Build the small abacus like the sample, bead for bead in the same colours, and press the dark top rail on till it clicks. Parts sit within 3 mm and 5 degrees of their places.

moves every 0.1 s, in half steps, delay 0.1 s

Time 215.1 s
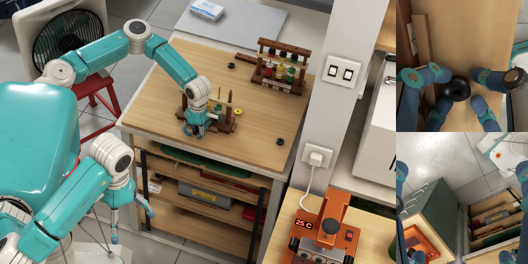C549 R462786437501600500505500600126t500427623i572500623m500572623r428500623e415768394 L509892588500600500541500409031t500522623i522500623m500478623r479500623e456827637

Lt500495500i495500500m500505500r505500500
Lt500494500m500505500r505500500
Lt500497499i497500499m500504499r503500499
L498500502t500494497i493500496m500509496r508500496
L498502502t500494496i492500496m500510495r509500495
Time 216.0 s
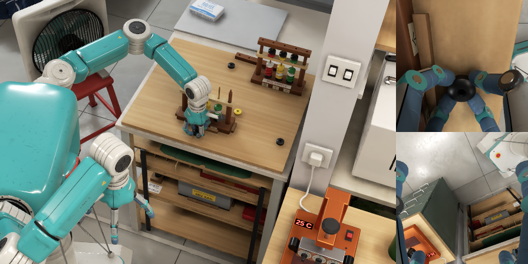C549 R462786437501600500505500600126t500427623i572500623m500572623r428500623e415768394 L509892589500600500541500409022t500518623i519500622m500483622r483500622e456827638

hold
L498498500
L498488500
L498474500
L500452500
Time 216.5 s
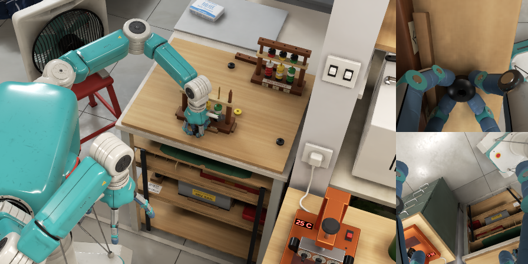C549 R462786437501600500505500600126t500427623i572500623m500572623r428500623e415768394 L509891589499600500541500409022t500518623i519500622m500483623r483500622e456827638

L500434502500498500500
L499414504500492500500
L499400504500488500500
L499390504500486500500
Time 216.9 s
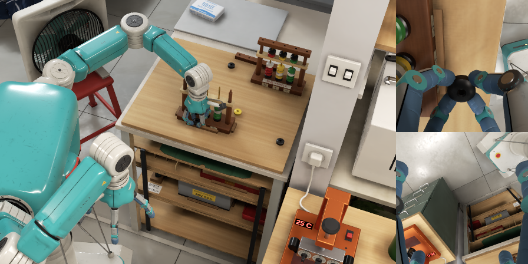C549 R462786437501600500505500600126t500427623i572500623m500572623r428500623e415768394 L509876589499600500544500410022t500518623i519500622m500483623r483500622e455821638

L499388506500486500500
L499388508500484500500
L497392508500482500500
L497414510500476500500
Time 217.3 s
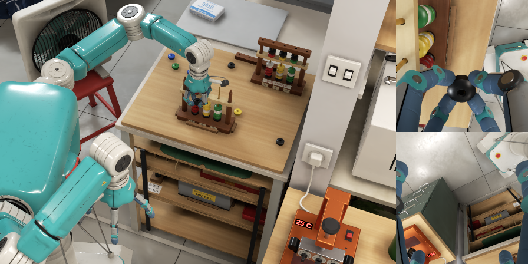C549 R462786437501600500505500600126t500427623i572500623m500572623r428500623e415768394 L509852591500600500554500416022t500518623i519500622m500483623r483500622e454811638

L498440514500468500500
L500458518500464500500
L498468518500462500500
L498474516500462500500
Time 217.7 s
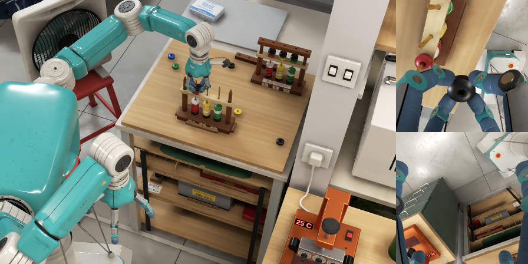C549 R462786437501600500505500600126t500427623i572500623m500572623r428500623e415768394 L509840594500600499573500431022t500518623i519500622m500483623r483500622e453806637

L498476516500464500500
L498478516500464500500
L498480516500464500500i493501497m501506497r505501498e490482503
L498484516502462500500e490484503
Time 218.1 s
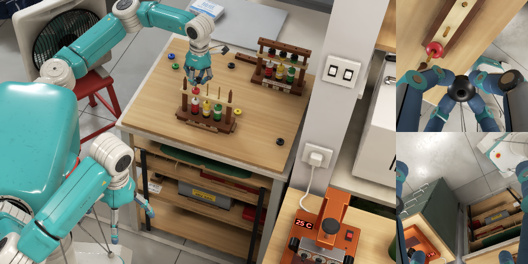C549 R462786437501600500505500600126t500427623i572500623m500572623r428500623e415768394 L509836597500600499589500454022t500518623i519500622m500483623r483500622e452803638

L498486516502462500500e494494503
L498490518500464500500
L496494518500464500500
L496496516500464500500
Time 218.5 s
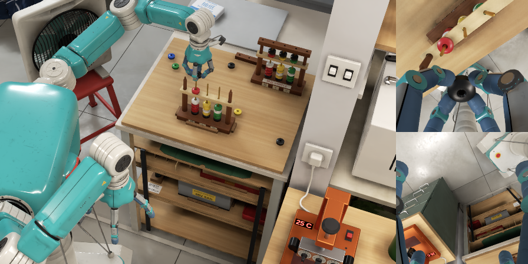C549 R462786437501600500505500600126t500427623i572500623m500572623r428500623e415768395 L508834601499600499598500480022t500518623i519500622m500483622r483500622e450801639

L498498516500464500500
L498500516500462500500
L498502516500462498500
L498504516500464498500
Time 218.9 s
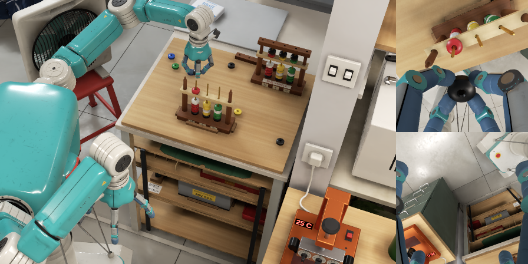C549 R462786437501600500505500600126t500427623i572500623m500572623r428500623e415768395 L508834604500600499600501508022t500518623i519500622m500483622r483500622e449801640

L498508516500466500500
L496510514500468500500
L496510512500472500500i493501497m501506498r505501498
L497508510500480500500i493501497m501506498r505501498
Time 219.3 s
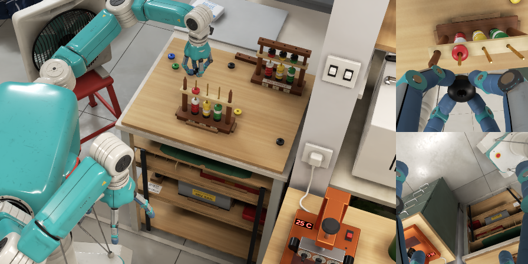C549 R462786437501600500505500600126t500427623i572500623m500572623r428500623e415768395 L508836607500600499594500533022t500518623i519500622m500483622r483500622e447802642

L499506506500486500500i493501497m501506498r505501498
Li493501497m501506498r505501498
Li493501497m501506497r505501498
L498498500i493501497m501506497r505501498
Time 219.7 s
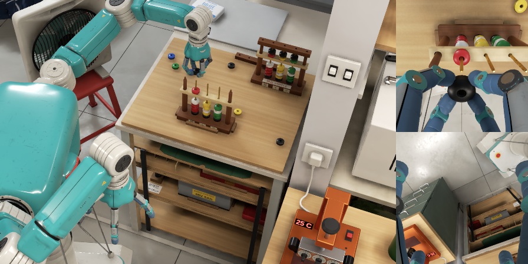C549 R462786437501600500505500600126t500427623i572500623m500572623r428500623e415768395 L508838608500600499591500541022t500518623i518500622m500482623r483500622e446802643

Li493501497m501506497r505501498
Li493501497m501506498r505501498
Li493501497m501506498r505501498
L498508500i493501497m501506498r505501498
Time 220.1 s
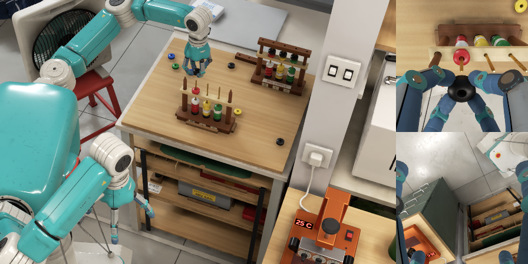C549 R462786437501600500505500600126t500427623i572500623m500572623r428500623e415768395 L508838608500600499591500541023t500518623i518500622m500482623r483500622e446802643

L498526500i493501497m501506497r505501498
L498534500i493501497m501506497r505502498
L498526500i493501497m501506497r505502498
L496520499i493502497m501506498r505502498
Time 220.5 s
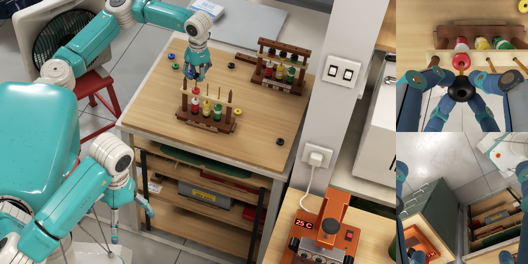C549 R462786437501600500505500600126t500427623i572500623m500572623r428500623e415768395 L508843608500600499591500541022t500518623i518500622m500483622r483500622e446804644

L498516500i493502497m501506498r505502498
L498520500i493502497m501506498r505502498
L498530500i493502497m501506498r505502498
L498536500i493502497m501506497r505502498
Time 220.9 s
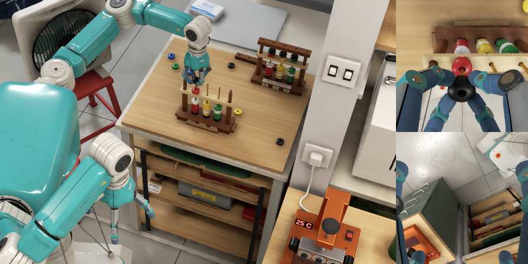C549 R462786437501600500505500600126t500427623i572500623m500572623r428500623e415768395 L508848608500600499591500541022t500518623i518500622m500482623r483500622e445806644

L498538502i493502497m501506497r505502498
L498528500i493502497m501506497r505502498
L500512500t500494498i493502497m501506498r505502498
Li493502497m501506498r505502498
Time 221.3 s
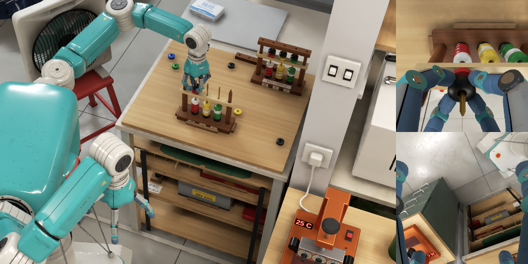C549 R462786437501600500505500600126t500427623i572500623m500572623r428500623e415768395 L508856608500600499591500541022t500518623i518500622m500483622r483500622e445808645

Li493502497m501506498r505502498
L498496500i493502497m501506497r505502498
Lt500497499i496501499m500503499r503501499
Lt500500499i499500500m500501500r501500500
Lt500502500i502500500m500498500r498500500
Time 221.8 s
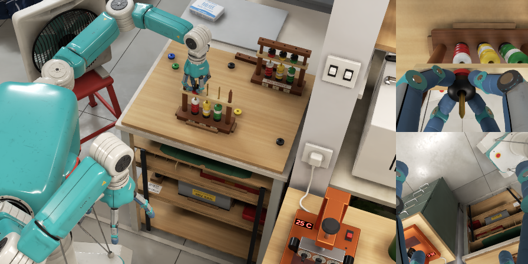C549 R462786437501600500505500600126t500427623i572500623m500572623r428500623e415768395 L508856608500600499591500541023t500518623i518500622m500482623r483500622e445809645

Lt500503500i503500500m500497500r497500500
Lt500504500i504500500m500496500r496500500
Lt500508500i508500500m500492500r492500500
Lt500515500i516500500m500484500r484500500
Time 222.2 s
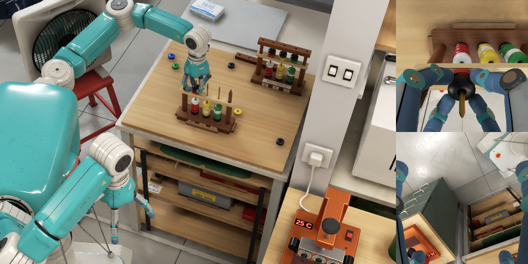C549 R462786437501600500505500600126t500427623i572500623m500572623r428500623e415768395 L508856608500600499591500541028t500521623i521500622m500480623r480500623e445809645

Lt500514500m500484500r484500500
Lt500510500m500488500
Li505500500
hold
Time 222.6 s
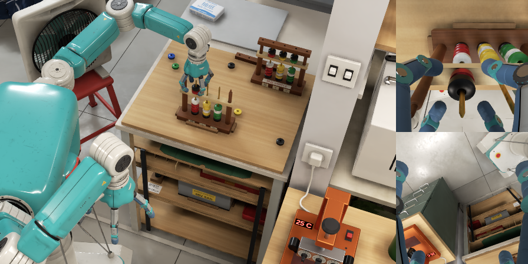C549 R462786437501600500505500600126t500427623i572500623m500572623r428500623e415768395 L508856608500600499591500541058t500536623i535500623m500465623r465500623e445808645

hold
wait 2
L498490500
L498478500
L500462500
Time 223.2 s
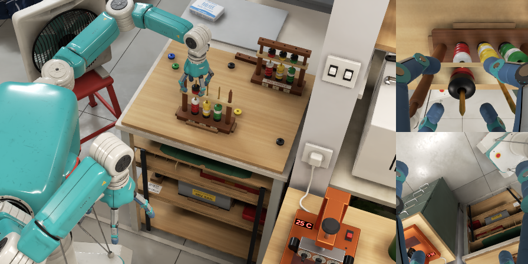C549 R462786437501600500505500600126t500427623i572500623m500572623r428500623e415768395 L508855608500600499591500541062t500537623i537500623m500462623r463500623e445808645

L500446500
L495432511500498500500e495470495
L488424533500494500500
L480432558500490500500
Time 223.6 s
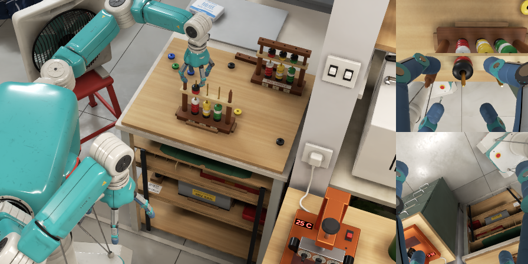C549 R462786437501600500505500600126t500427623i572500623m500572623r428500623e415768395 L508843610500600499591500542062t500537623i537500623m500462623r463500623e445804644

L474454577500486500500
L473486587502484500500
L473520587502486500500
L473544581500486500500
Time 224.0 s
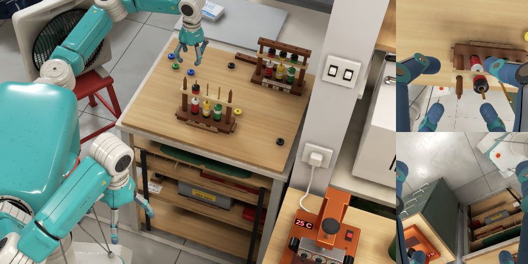C549 R462786437501600500505500600126t500427623i572500623m500572623r428500623e415768395 L503836627500600500586500551062t500537623i537500623m500462623r463500623e437801649

L476558576500486500500
L476562574500488500500
L476564574502488500500
L476564574502486500500
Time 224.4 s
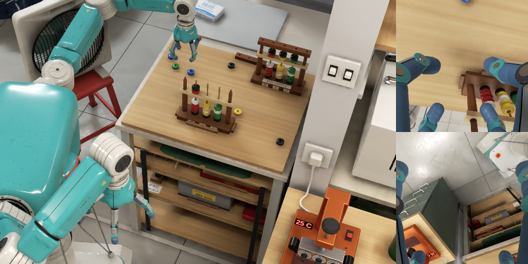C549 R462786437501600500505500600126t500427623i572500623m500572623r428500623e415768395 L498849643500600499581500559062t500537623i537500623m500462623r463500623e427804654

L477564572500486500500
L477562572500488500500
L476562574500488500500
L477558568500488500500
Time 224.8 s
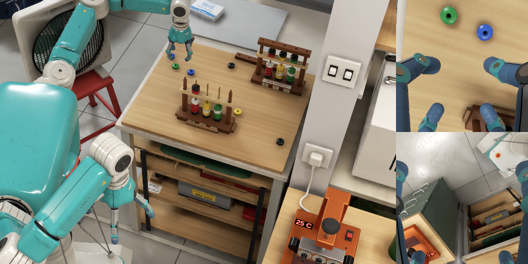C549 R462786437501600500505500600126t500427623i572500623m500572623r428500623e415768395 L493864659500600500574500567062t500537623i537500623m500462623r463500623e421806657

L480550558502490498500
L484540546502492500500
L489528535500494500500
L493516519
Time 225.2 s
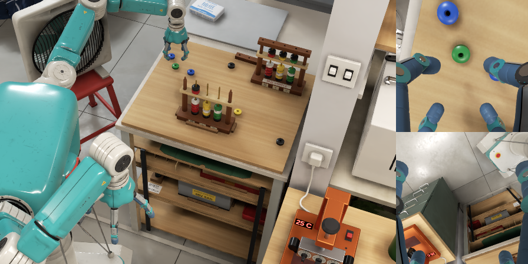C549 R462786437501600500505500600126t500427623i572500623m500572623r428500623e415768395 L489874671500600500569500572062t500537623i537500623m500462623r463500623e419808658

hold
L498498502
hold
hold
L500516500500498500500t500495500i496500501m500505500r504500501
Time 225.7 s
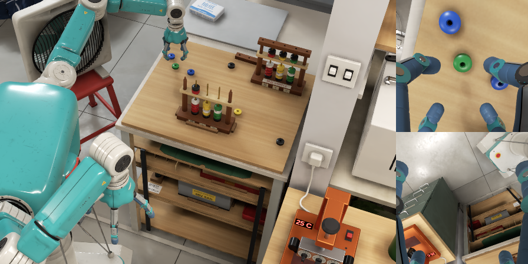C549 R462786437501600500505500600126t500427623i572500623m500572623r428500623e415768395 L489876673500600500569500572062t500537623i537500623m500462623r463500623e419809658

L500534500
L500546500t500495500i496500500r504500500
L500548500t500495500i495500500m500505500r505500500
L500542500t500495500i495500500m500505500r506500500
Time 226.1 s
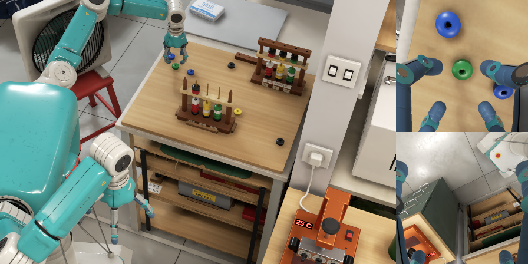C549 R462786437501600500505500600126t500427623i572500623m500572623r428500623e415768395 L489883673500600500568500573053t500533623i534500623m500466623r466500623e420811658

L500534500t500495500i495500500m500505500
L498524500t500495500i495500500m500505500r505500500
L498514500t500495500i495500500m500505500r506500500
L500506500t500495500i495500500m500505500r506500500
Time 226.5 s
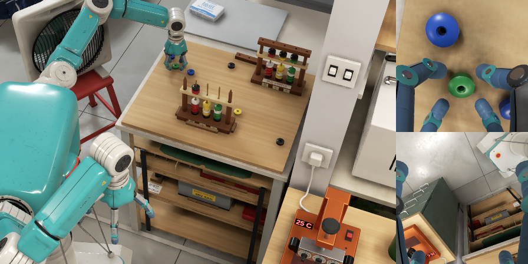C549 R462786437501600500505500600126t500427623i572500623m500572623r428500623e415768395 L489891673500600500568500573042t500527623i529500623m500471623r471500623e422813658

L500502500t500495500i495500500m500505500r505500500
Lt500495500i495500500m500505500r506500500
Lt500495500i495500500m500505500r506500500
Lt500495500i495500500m500505500r506500500
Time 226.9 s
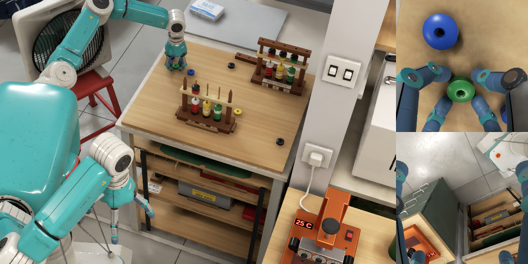C549 R462786437501600500505500600126t500427623i572500623m500572623r428500623e415768395 L489892673500600500568500573031t500521623i523500623m500477623r477500623e422814658

Lt500495500i495500500m500505500r506500500
Li495500500m500503500r506500500
L498496500t500499499i499500499m500502499r503500499
L498488498t500495498i494500497m500507497r507500497
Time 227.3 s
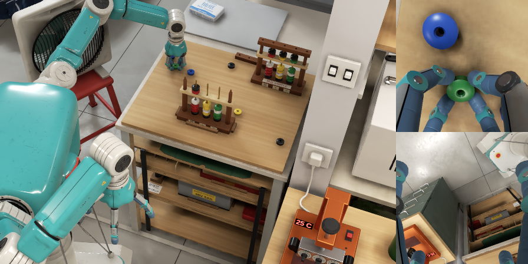C549 R462786437501600500505500600126t500427623i572500623m500572623r428500623e415768395 L489892673500600500568500573024t500517624i519500624m500480624r481500624e422814658

L499474496t500493496i491500495m500511495r510500494
L498456488500502500500t500493497m500510496r509500495
L497442477500504500500
L498430455500508500500
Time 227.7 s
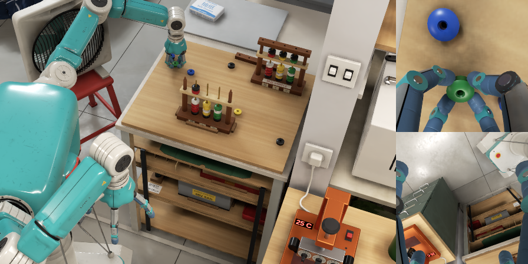C549 R462786437501600500505500600126t500427623i572500623m500572623r428500623e415768395 L489887671500600500569500573022t500516623i518500623m500481623r483500623e421812658

L496424437500510500500
L495422427500512500500i492500497r508500497
L496424423500512500500
L496424419500512500500
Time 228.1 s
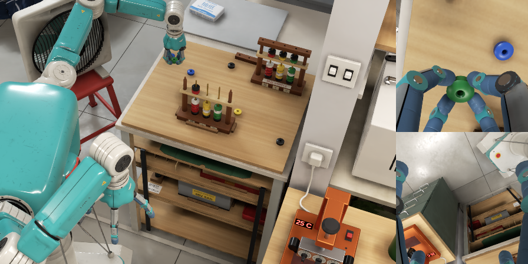C549 R462786437501600500505500600126t500427623i572500623m500572623r428500623e415768395 L488872659500600500574500567022t500516623i518500623m500481623r483500623e416806658

L494424419498512500500
L494424419498514500500
L496426419500514500500
L497428417500514502500e526486489
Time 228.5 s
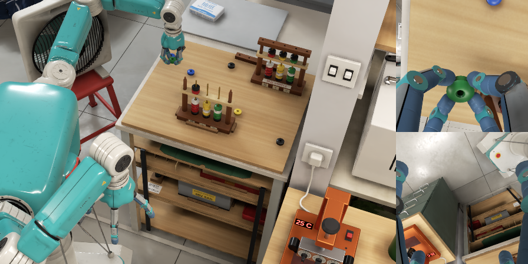C549 R462786437501600500505500600126t500427623i572500623m500572623r428500623e415768395 L487856642500600500580499560022t500516623i518500623m500481623r483500623e416803658

L495432413498514502500
L494442406498516500500
L494456404500516500500
L495470413500514500500
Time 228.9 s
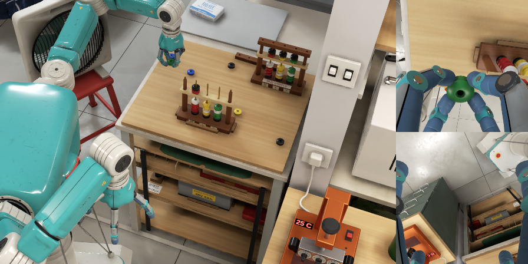C549 R462786437501600500505500600126t500427623i572500623m500572623r428500623e415768395 L486842623500600500586500551022t500516623i518500623m500481623r483500623e422801655

L496482423500512500500
L495490441500510500500
L497496459498506500500
L499498480
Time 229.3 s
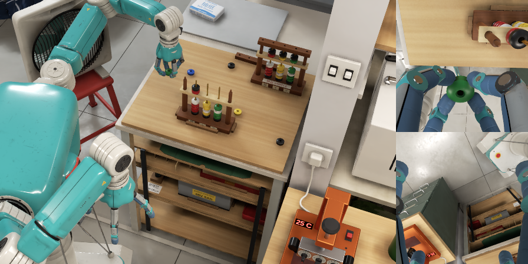C549 R462786437501600500505500600126t500427623i572500623m500572623r428500623e415768395 L485837606500600501590499543022t500516623i518500623m500481623r483500623e431800651

hold
L498496500
hold
hold
B507500500
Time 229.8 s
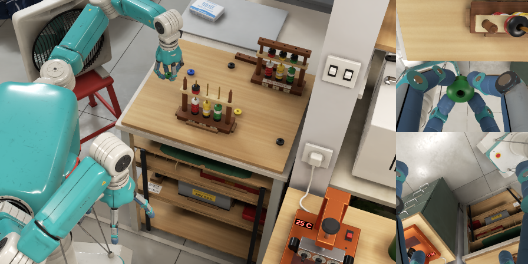C549 R462786437501600500505500600126t500427623i572500623m500572623r428500623e415768395 L485837603500600500591500542022t500516623i518500623m500481623r483500623e432800651

B521500500
B536500500
B547500500
B554500500
